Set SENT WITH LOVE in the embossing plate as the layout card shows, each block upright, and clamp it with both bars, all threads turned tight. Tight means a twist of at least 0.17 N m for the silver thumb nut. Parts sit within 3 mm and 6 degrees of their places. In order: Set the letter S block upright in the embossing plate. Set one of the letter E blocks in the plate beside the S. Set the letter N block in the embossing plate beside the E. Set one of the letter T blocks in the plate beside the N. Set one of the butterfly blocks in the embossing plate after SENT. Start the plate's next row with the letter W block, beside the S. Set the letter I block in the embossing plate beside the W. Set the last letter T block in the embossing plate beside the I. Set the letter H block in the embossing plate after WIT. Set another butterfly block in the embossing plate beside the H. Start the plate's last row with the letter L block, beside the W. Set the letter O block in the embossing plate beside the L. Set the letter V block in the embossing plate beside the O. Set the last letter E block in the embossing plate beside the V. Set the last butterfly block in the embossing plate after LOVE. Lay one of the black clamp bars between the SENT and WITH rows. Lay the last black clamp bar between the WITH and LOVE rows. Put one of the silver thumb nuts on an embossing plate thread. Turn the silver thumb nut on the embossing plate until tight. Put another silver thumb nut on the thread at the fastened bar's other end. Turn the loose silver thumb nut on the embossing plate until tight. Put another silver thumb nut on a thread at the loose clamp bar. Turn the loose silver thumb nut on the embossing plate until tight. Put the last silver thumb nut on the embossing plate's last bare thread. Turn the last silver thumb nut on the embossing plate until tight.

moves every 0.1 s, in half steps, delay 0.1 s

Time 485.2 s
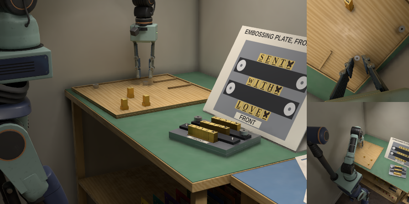C516 R492607724500600500401500515033e458479667

R500500500
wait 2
R502508499
R504516501
R504524501
R502528499
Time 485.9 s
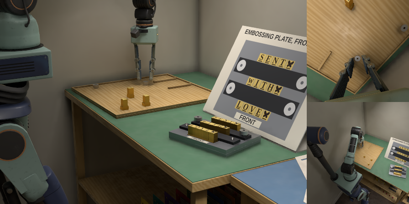C516 R492609724500600500401500516033e458480667

R500524500
R500516500
hold
R500502500
hold
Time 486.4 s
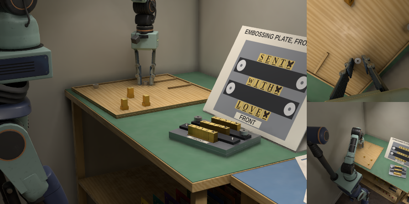C516 R492614724500600500401500516033e460484669

R500500500500500500467
hold
hold
hold
hold
hold
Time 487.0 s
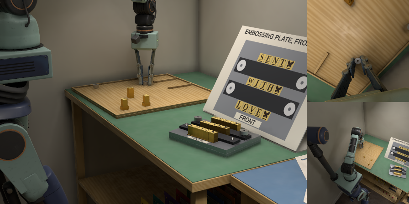C516 R492614724500600500401500516021e460484669

hold
hold
R500486500
R500470500
R500446500
R502432495500498500500
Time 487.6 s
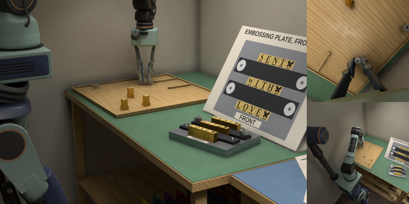C516 R492610724500600500401500516020e459482668

R511442469498492501500
R519464439499486503500
R530484409501478502500
R538494388501472502500
R540500381501470502500
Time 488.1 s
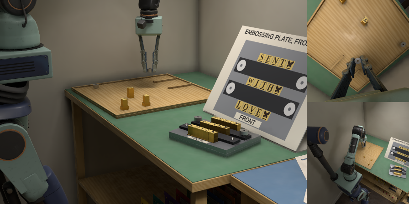C516 R498598708500600500400500502020e459471657

R542500380500470500500
R544500380498470501500
R543500378498470501500
R541500378498470501500
R541500378500470500500
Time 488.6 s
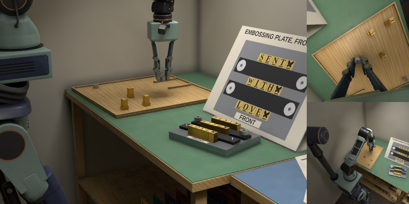C516 R509599675500600500403500474020e465465636

R541500378500470500500
R543500378500470500500
R542500380500468500500
R541500378498468501500
R541500378500470500500
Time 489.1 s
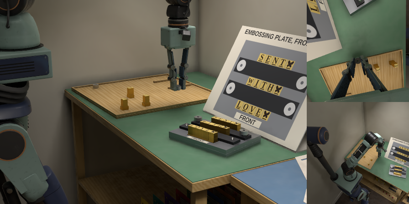C516 R521598642500600500415500447020e469465614

R543500378500470500500
R544502380500470500500
R544502380500470500500
R544500380499470498500
R542500380499470498500
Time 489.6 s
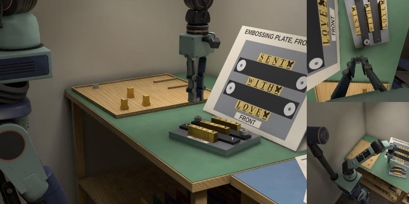C516 R533599609499600500433500426020e470470592

R540500383500470500500
R543500378500468500500
R542502380499470498500
R544502380499470498500
R539506390499472498500
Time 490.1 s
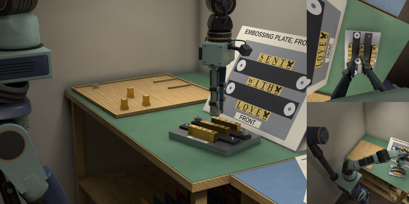C516 R544599576499600500457500410020e470481574

R535512404499474498500
R524520433499482498500
R513526464497492499500
R506520487497496499500
R504510499
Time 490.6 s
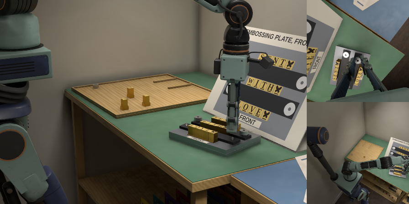C516 R551603557500600500472500404020e472494566

hold
hold
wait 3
R498508501
R496516499
R497518499
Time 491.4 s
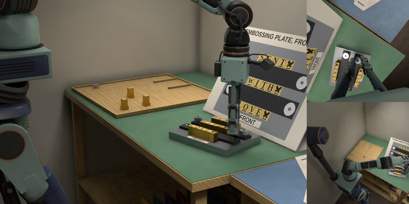C516 R551604557500600500473500404020e473495566

R500512500
R500510500
R500508500
hold
R500506500
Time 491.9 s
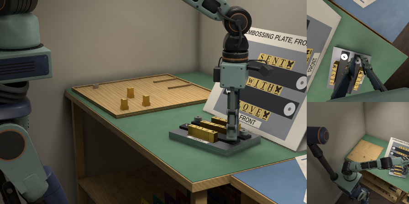C516 R551607557500600500473500404020e473497565

hold
hold
R501506502500548500500
R501506502500596500500e506494513
R499506503500614500500
R498506501500614500500
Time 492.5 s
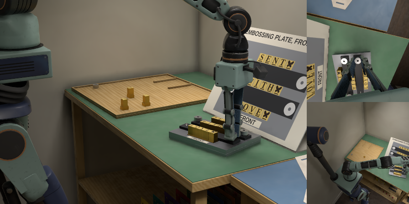C516 R551608557500600500433500426020e474496567

R498506501499614503500
R498506501499616503500
R498506501499618503500
R498506501499614503500
R498506501498614501500
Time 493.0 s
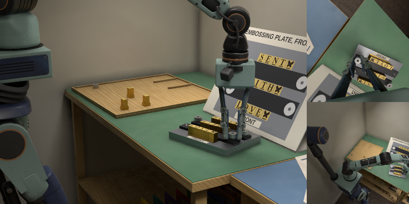C516 R551608557500600500403500523020e477493573

R498506501499616503500
R498506501499616503500
R498506501499618503500
R498506501499616503500
R496506501498614501500
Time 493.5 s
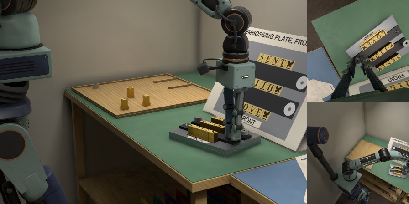C516 R551608557500600500473500596020e480492581

R496506501498618501500
R496506501501616502500
R496506501501616502500
R496506501499618503500
R496506501499616503500
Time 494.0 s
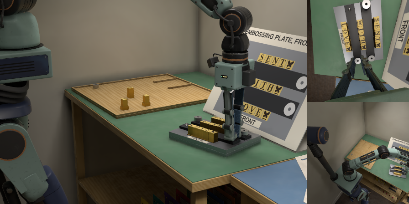C516 R551608557501600500572499570020e482492588

R496506501499616503500
R496506501499616503500
R496506501499616503500
R496504501498616501500
R496504501500616500500
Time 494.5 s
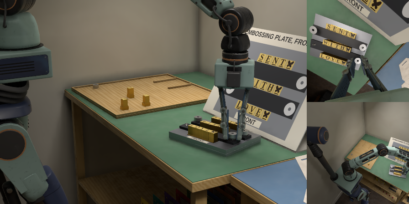C516 R551608558500600500596500470020e485494596

R496504501501618502500
R498504501499614503500
R498500501499616503500
R496496501498616501500
R496494501498616501500
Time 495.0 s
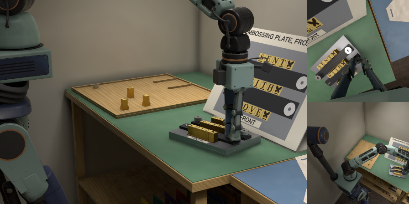C516 R551608558500600500519500402020e487497602

R498494501501606502500
R498494501501566502500
R498494501500524500500
hold
hold
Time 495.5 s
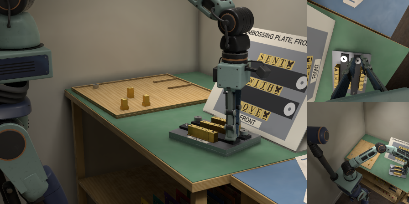C516 R551608558500600500458500409020e488499607

R498496501500450500510
R500498500501400502508
R500500500501382502500
R502502499500380500500
R500500500502380499500
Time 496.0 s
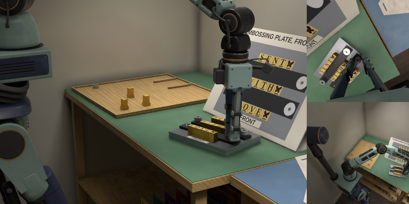C516 R551608558499600500525500403029e488498603

R500498500502380499500
R500500500502382499500
R500500500500382500500
R500500500500380500500
R501500502502382499500
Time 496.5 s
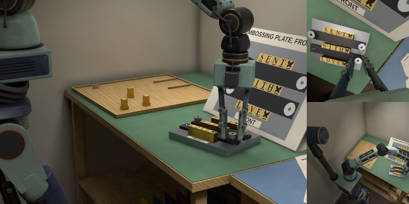C516 R551608558500600500598500480029e485494597

R500500500502380499500
R500500500502382499500
R500500500501380502500
R500500500500380500500
R500500500502382499500
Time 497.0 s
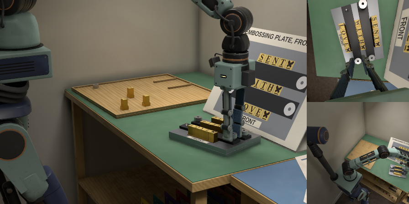C516 R551608558500600500561500580029e483492589

R500500500502380499500
R500500500500380500500
R500500500500382500500
R500500500502380499500
R500500500503380501500
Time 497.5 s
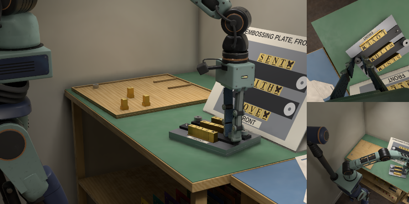C516 R551608558500600500455500589029e480492581

R500500500500382500500
R501500502502382499500
R500500500502382499500
R499500498500390500500
R500500500500432500500
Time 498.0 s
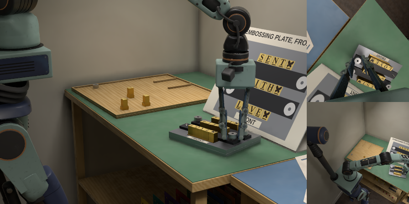C516 R551608557500600500400500499029e477494574

R501500502500476500500
hold
hold
R500500500500550500472
R500502500500600500500
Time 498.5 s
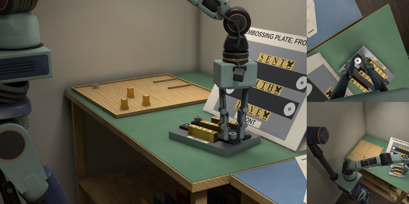C516 R551608558500600500402500483028e476494572

R500500500500618500500
R497500499498620501500
R497500499498620501500
R497500499498620501500e510496522
R497500499499618503500
